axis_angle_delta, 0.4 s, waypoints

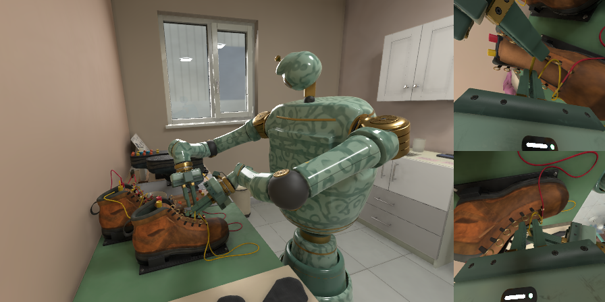R 484 -178 920, -1 43 -90, -100 7 4, 14. L 487 -129 917, 85 -18 -50, -51 0 -86, 4. Base. Camera 710 511 1280, -47 -85 -22, -87 49 -3

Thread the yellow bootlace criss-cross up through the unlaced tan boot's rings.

right position: 1.5 -2.4 0.2; rotation: 0.29 0.46 -0.84 4.2; gripper: 2.8
left position: 1.9 0.0 -1.0; rotation: 0.28 0.00 -0.96 4.0; gripper: 0.0
